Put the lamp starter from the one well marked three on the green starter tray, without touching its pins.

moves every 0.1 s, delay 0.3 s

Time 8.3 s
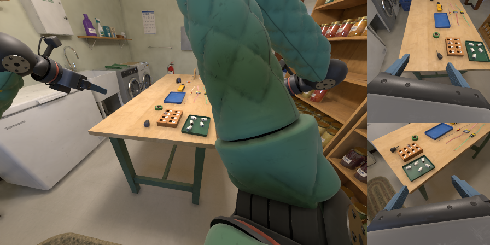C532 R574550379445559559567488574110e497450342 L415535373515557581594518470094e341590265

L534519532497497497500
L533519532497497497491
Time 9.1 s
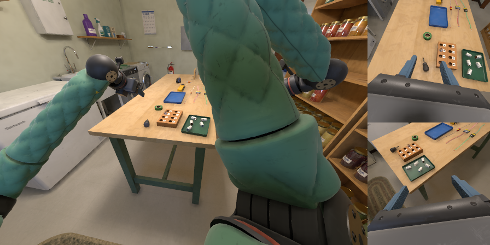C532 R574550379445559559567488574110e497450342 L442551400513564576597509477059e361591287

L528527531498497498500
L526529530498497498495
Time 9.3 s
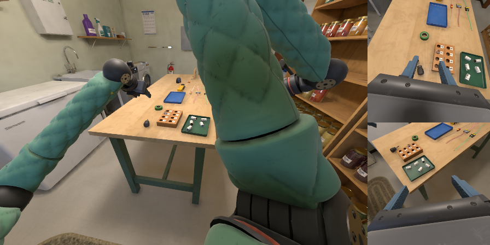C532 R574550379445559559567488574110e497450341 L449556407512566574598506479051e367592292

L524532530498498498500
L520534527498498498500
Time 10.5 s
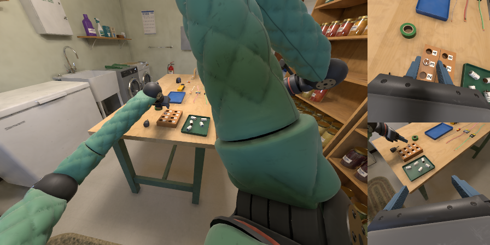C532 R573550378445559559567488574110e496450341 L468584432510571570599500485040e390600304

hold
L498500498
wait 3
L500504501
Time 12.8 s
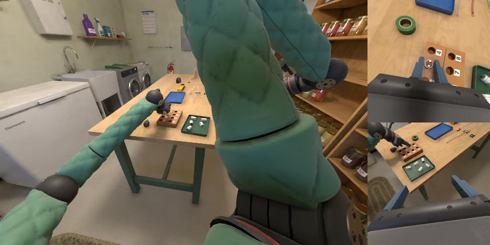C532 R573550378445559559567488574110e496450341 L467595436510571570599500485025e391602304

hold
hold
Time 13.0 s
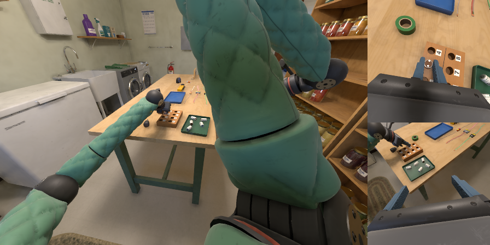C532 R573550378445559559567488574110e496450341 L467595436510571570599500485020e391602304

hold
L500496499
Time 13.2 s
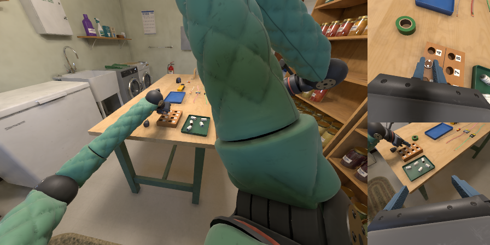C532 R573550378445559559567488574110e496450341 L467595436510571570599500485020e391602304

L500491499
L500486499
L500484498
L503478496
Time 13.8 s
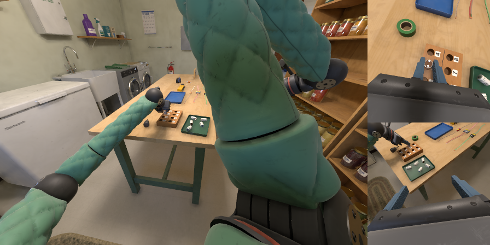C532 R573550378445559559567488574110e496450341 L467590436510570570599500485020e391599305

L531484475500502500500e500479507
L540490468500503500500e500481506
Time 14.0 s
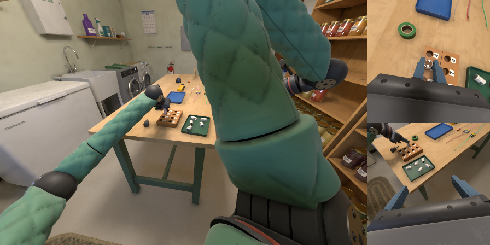C532 R573550378445559559567488574110e496450341 L468587436510571570599500485020e391598305

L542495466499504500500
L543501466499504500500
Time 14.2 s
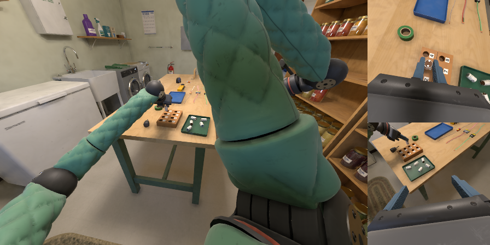C532 R573550378445559559567488574110e496450341 L472582433511571570599500485020e391595306

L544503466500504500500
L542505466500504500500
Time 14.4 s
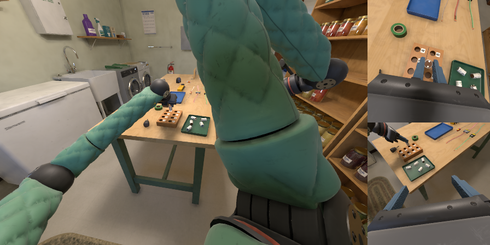C532 R573550378445559559567488574110e496450341 L480579426512570570598501483020e390591307

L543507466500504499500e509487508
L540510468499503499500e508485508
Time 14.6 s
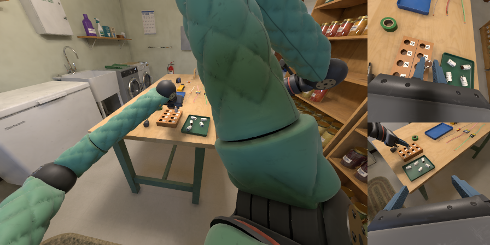C532 R573550378445559559567488574110e496450341 L492579417514571569598501479020e393592309

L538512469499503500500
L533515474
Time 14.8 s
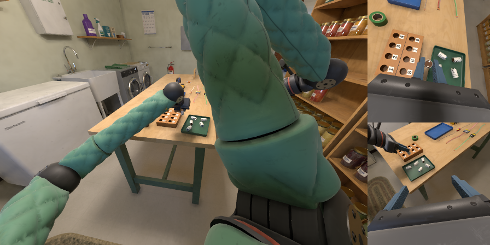C532 R573550378445559559567488574110e496450341 L501580410516571569597501476020e394591310

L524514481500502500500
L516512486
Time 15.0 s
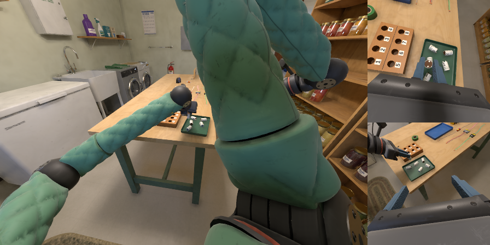C532 R573550378445559559567488574110e496450341 L508582405518571569597500475020e395589310

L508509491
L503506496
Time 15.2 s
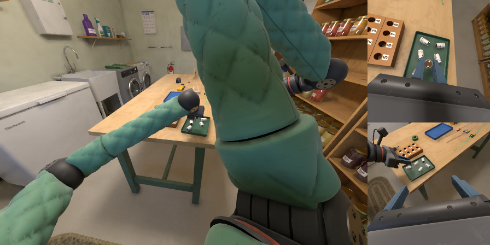C532 R573550378445559559567488574110e496450341 L515585399519571568596500473020e398590311

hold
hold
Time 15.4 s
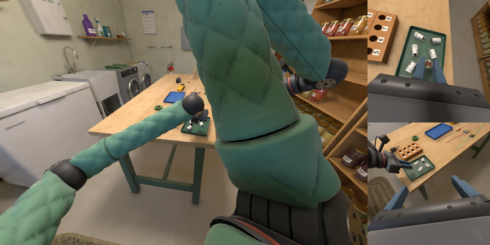C532 R573550378445559559567488574110e496450341 L519587396519571568596500472020e399592311

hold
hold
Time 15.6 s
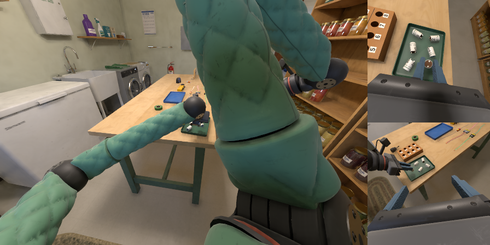C532 R573550378445559559567488574110e496450341 L520588395520571568596500472020e400593311

hold
L499501500
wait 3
L499504501497500501500
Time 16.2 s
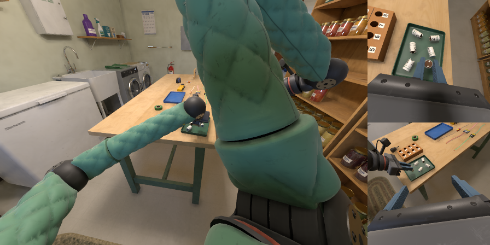C532 R573550378445559559567488574110e496450341 L520589395520571568596500472020e400593311

L499508502493500502500
L499511500489500503500
L499512497486500504500
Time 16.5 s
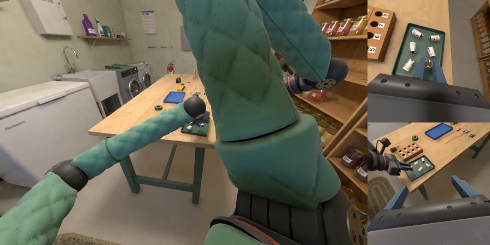C532 R573550378445559559567488574110e496450341 L520589395519571567596500472020e400593311

L499511497489500503500
L499510498493500502500
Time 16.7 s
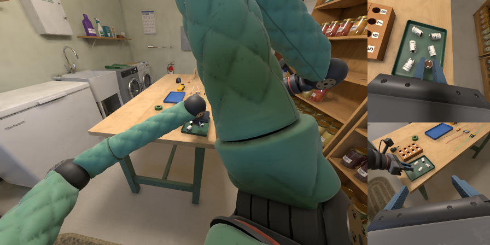C532 R573550378445559559567488574110e496450341 L520591396517578561596500472020e402591313

L498509499
L498507500
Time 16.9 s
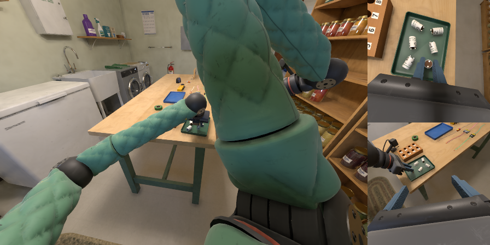C532 R573550378445559559567488574110e496450341 L520594395515583553596500472020e404590314

hold
hold
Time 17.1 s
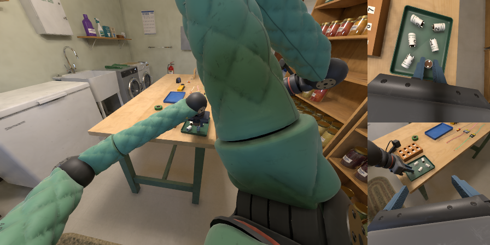C532 R573550378445559559567488574110e496450341 L520596395515585551596500472020e405591314

L500502499500500500524
hold
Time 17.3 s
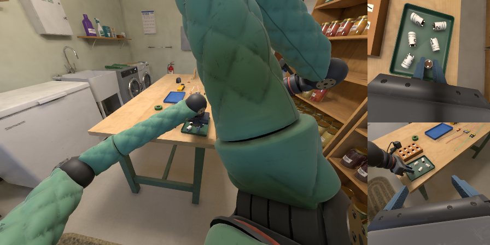C532 R573550378445559559567488574110e496450341 L520596395515585551596500472020e404591314

hold
L499500500
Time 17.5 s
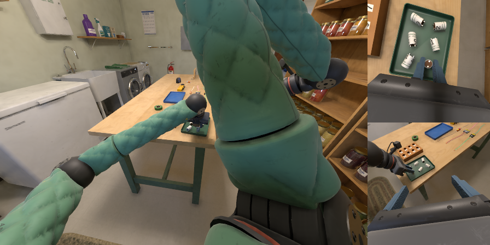C532 R573550378445559559567488574110e496450341 L520596395515585551596500472020e404591314

hold
L499496499
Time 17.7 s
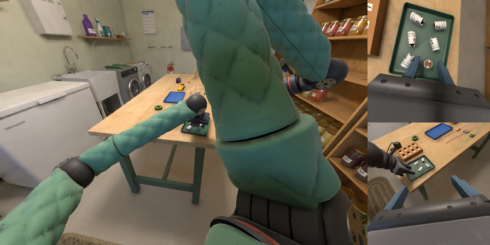C532 R573550378445559559567488574110e496450341 L520597395515585551596500472044e404591313

L499492498
L499485497
L498478496
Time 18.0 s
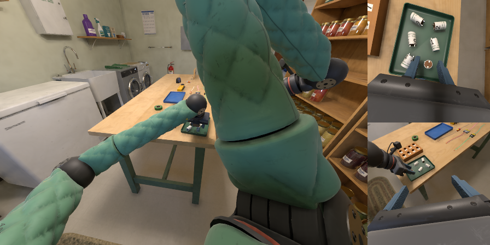C532 R573550378445559559567488574110e496450341 L520597395515585551596500472044e404591314

L497470494e503479506
L496464491e496461507
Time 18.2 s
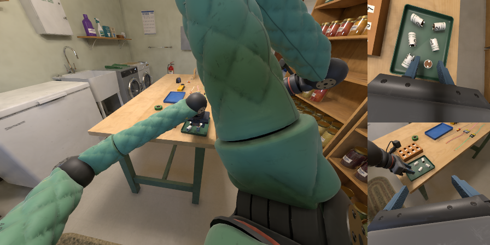C532 R573550378445559559567488574110e496450341 L520594395515585551596500472044e404589314

L496462488e495460506
L496463487e494460504
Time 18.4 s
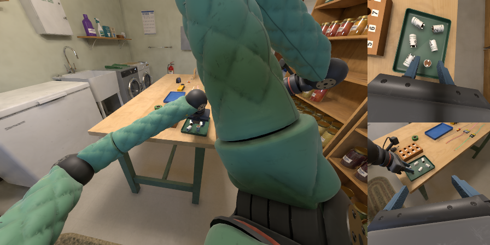C532 R573550378445559559567488574110e496450341 L520590394515585551596500472044e404588314

L496469488e495460503
L496476490e498470502
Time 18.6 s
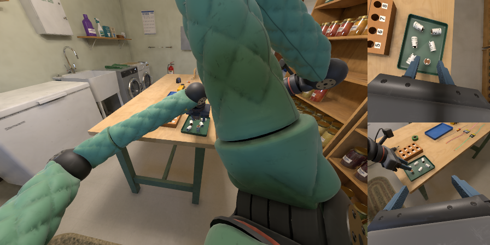C532 R573550378445559559567488574110e496450341 L519583392515585551596500472044e403580315

L498483492e502484502
L498490495
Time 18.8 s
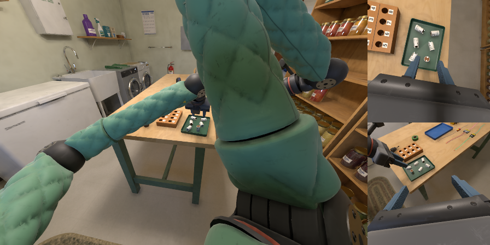C532 R573550378445559559567488574110e496450341 L518574390515584551596500472044e400572316

L498496497
hold
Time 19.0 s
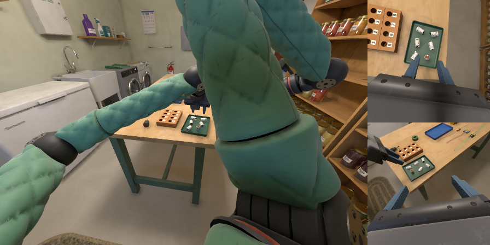C532 R573550378445559559567488574110e496450341 L518569388515585551596501472044e398565316

hold
L499501500
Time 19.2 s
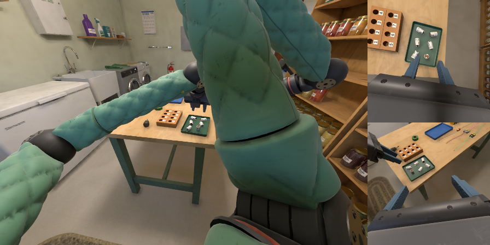C532 R573550378445559559567488574110e496450341 L517565386515585551596500472044e398563316

hold
hold
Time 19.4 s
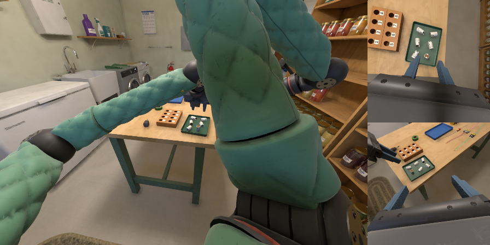C532 R573549378445559559567488574110e496450341 L517565386515585551596500472044e398563316

hold
hold
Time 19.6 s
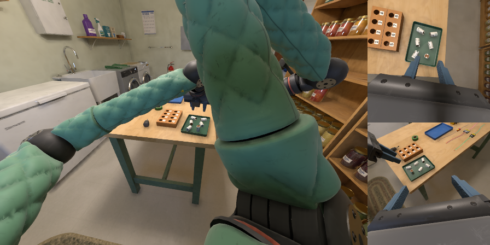C532 R573550378445559559567488574110e496450341 L517565386515585551596500472044e398563316

hold
hold
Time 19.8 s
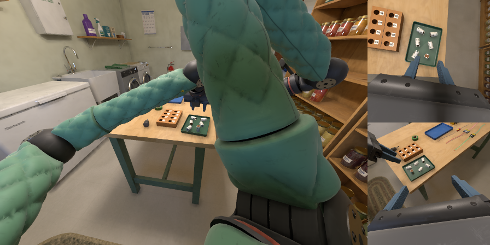C532 R573550378445559559567488574110e496450341 L517565386515585551596500472044e398563316

hold
hold
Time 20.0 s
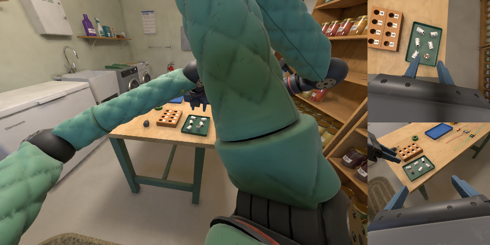C532 R573550378445559559567488574110e496450341 L517565386515585551596500472044e398563316

done
